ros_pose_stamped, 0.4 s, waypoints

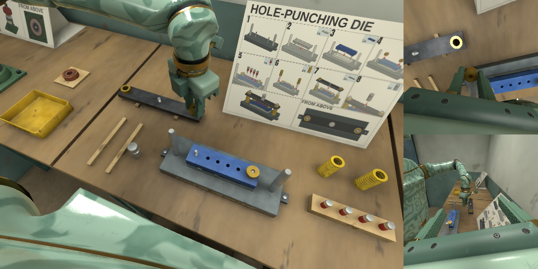R 453 -259 1231, 2 100 -9, 95 1 30, 110. L 427 164 970, 0 0 -100, -45 -89 0, 27. Base. Camera 142 27 1332, 51 21 -84, 38 -92 0
right_pose: {position: {x: 0.4527, y: -0.2592, z: 1.2306}, orientation: {x: -0.441, y: -0.593, z: -0.546, w: 0.393}}
right_gripper: {position: 0.1100}
left_pose: {position: {x: 0.4270, y: 0.1641, z: 0.9698}, orientation: {x: -0.972, y: 0.233, z: -0.002, w: 0.000}}
left_gripper: {position: 0.0270}
base: {forward: 0.0000, left: 0.0000, turn_left: 0.000}

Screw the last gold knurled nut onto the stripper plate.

right_pose: {position: {x: 0.4530, y: -0.2591, z: 1.2307}, orientation: {x: -0.442, y: -0.593, z: -0.547, w: 0.393}}
left_pose: {position: {x: 0.3457, y: 0.1262, z: 0.9677}, orientation: {x: -0.984, y: 0.177, z: 0.002, w: -0.003}}
left_gripper: {position: 0.0191}
